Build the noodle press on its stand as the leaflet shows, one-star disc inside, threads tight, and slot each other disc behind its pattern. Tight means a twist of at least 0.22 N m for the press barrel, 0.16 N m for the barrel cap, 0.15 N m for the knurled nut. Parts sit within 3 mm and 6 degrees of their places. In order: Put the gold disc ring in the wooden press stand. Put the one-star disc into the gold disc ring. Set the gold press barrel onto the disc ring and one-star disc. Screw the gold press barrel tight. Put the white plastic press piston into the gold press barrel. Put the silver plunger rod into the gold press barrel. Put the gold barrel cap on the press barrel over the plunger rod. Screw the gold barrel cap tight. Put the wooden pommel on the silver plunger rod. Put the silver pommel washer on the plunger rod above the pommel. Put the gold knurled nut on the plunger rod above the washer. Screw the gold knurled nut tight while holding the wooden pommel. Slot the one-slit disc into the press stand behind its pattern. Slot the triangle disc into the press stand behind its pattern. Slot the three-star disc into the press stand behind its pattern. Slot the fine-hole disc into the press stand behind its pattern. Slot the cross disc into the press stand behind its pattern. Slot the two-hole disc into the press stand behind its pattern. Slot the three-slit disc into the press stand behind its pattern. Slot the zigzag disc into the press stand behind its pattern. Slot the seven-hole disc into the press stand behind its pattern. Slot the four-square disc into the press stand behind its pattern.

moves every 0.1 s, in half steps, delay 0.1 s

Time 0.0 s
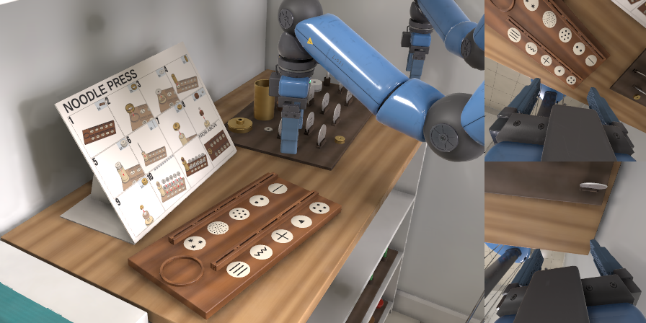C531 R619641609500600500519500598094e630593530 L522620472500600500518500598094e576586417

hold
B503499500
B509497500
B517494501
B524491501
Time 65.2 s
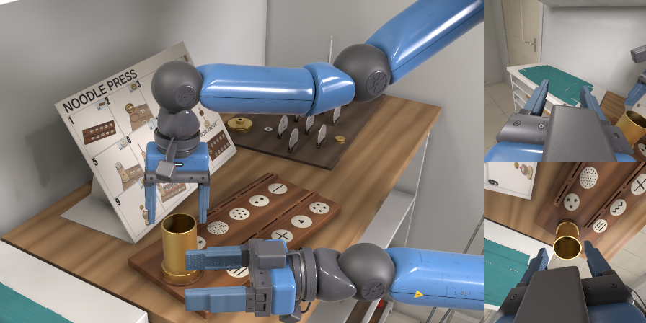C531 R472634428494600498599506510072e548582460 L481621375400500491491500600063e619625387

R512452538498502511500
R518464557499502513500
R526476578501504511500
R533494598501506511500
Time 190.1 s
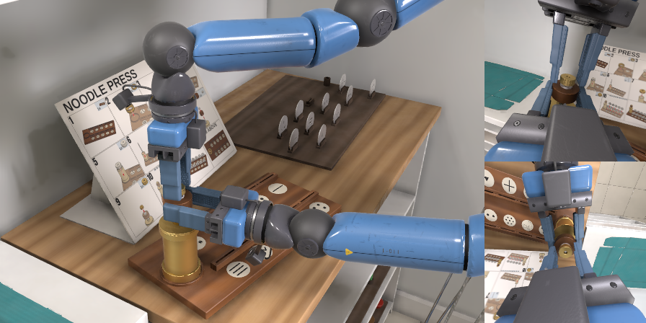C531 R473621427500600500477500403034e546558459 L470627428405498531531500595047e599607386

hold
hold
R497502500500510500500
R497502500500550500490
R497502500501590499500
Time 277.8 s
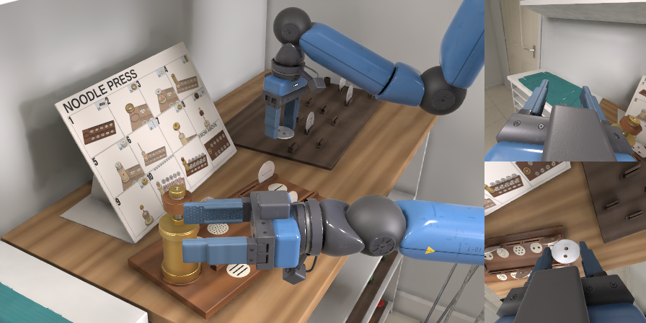C531 R519636508495600501563502577054e596604495 L481602375400500492492500600064e619605387

R467486381497484503500
R470486381497484500500
R470486381497482500500
R470486381497482500500
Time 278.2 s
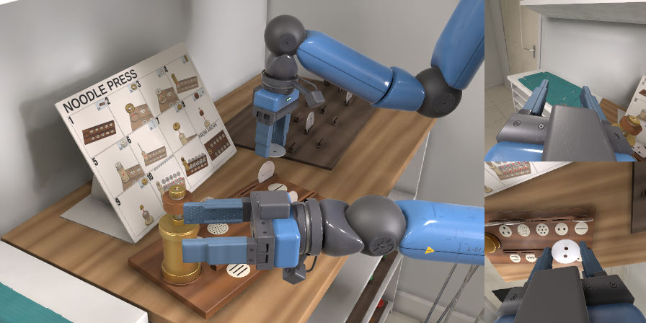C531 R512633482493600500553504585054e591603489 L481602375400500492492500600064e619605387

R470486381499484499500
R470486381500484494500 L503500500506500500500
R472484382501484490500 L510500501534500504500
R473484384502482489500 L520500502565498505500
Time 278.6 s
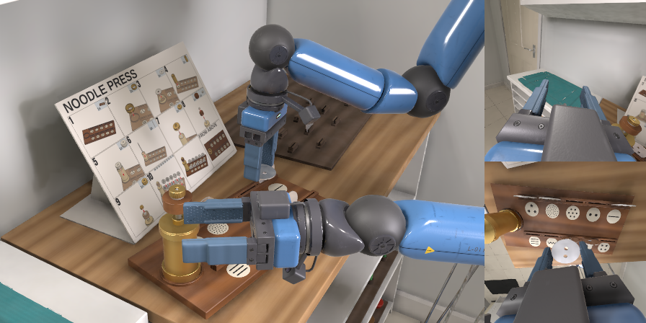C531 R506630456495600499542503591054e581598479 L481602375400500492492499600064e619605387

R472484382503482494500 L537502507578500506500
R472484382500484500500 L553508516581502506485
R472484382499484501500 L564532542582510505500
R473484387499484501500 L567556569581516503465
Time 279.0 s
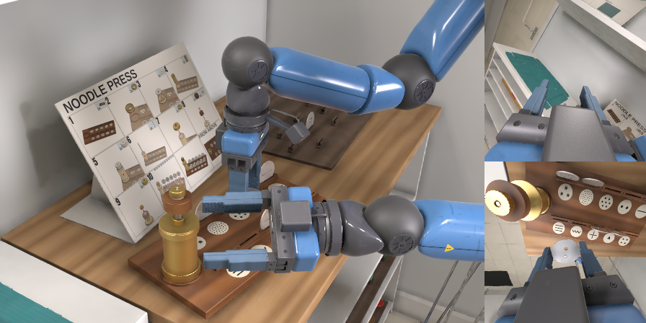C531 R500628434500600501531499595054e569587465 L487602376400500492493453588064e627603387

R477486406499486501500 L559568575572520501500
R481490429497490500500 L547568570561520498500
R483494441497492500500 L541566567554520497500
R488506460500494500500 L536560562562520494500
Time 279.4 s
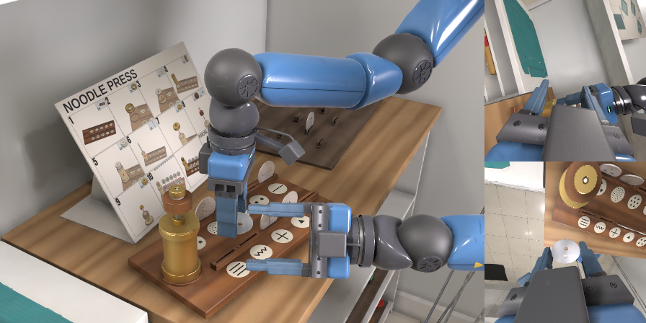C531 R495625410500600500520500598054e561575453 L502616391400501505502410544064e638599383

R493516478 L531550549572518492463
R498514490 L518530530549510493500
L506510514520504496500
hold
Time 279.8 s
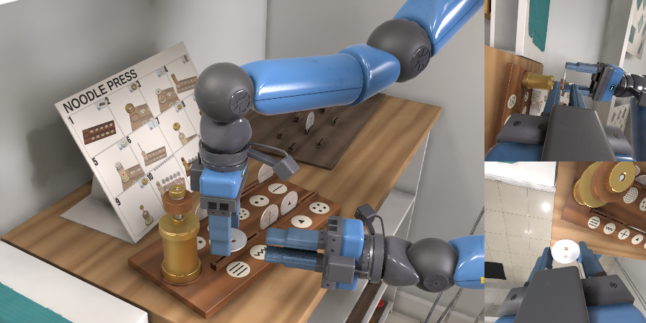C531 R493627404500600501517499598054e559569449 L508626400401500516501400504021e640598379

hold
L489498503
L478498504
L471500506
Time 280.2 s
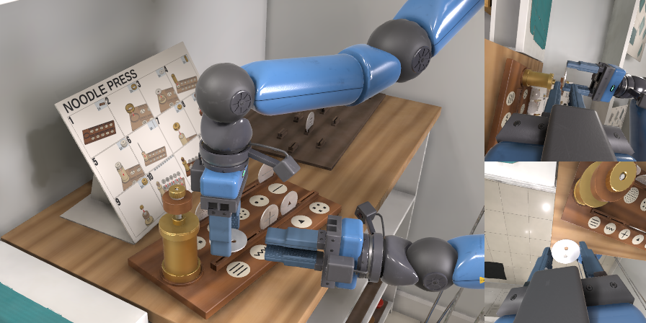C531 R493627404500600500517500598054e559569449 L507627402401500517500400500020e639599378

L471502506
L473500506
L478500504
L485498502
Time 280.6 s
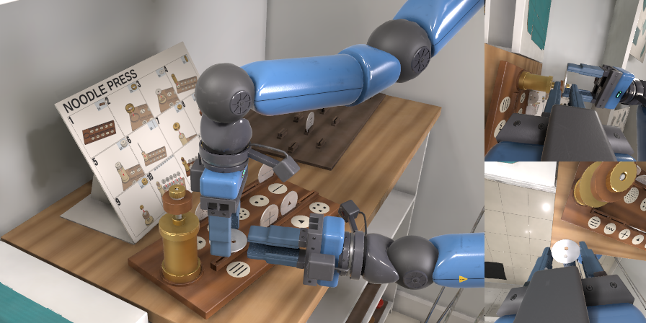C531 R493627404500600500518500598054e559569449 L501627403401500517500400500020e633601379

L490498502
hold
hold
hold
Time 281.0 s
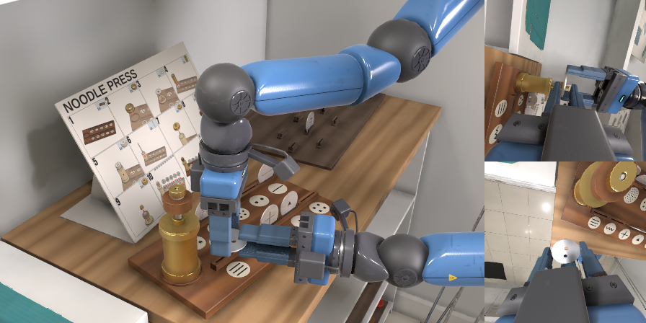C531 R493627404500600500518500598054e559569449 L498627403401500517500400500020e631602380

L500500500499500501480
hold
hold
hold
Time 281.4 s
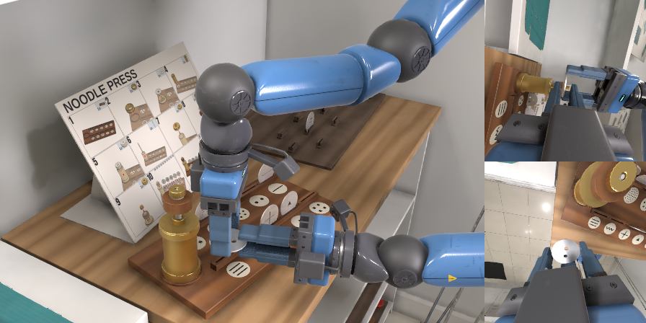C531 R493627404500600500518500598054e559569449 L498627403401499517501400500020e631602380

hold
hold
L500498500500500500500
hold
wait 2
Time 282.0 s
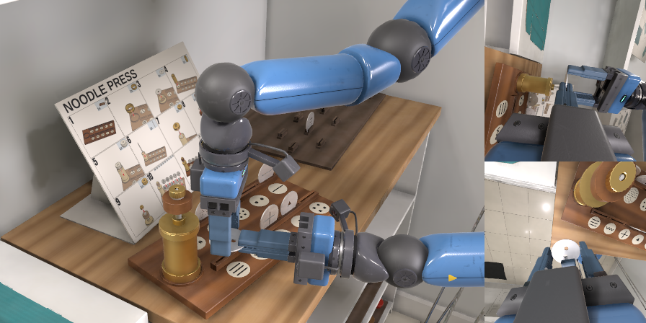C531 R493627404500600500517500598054e559569449 L498627403401500517500400500001e631602380

hold
L500496500
hold
hold
hold
R500502500500500500513
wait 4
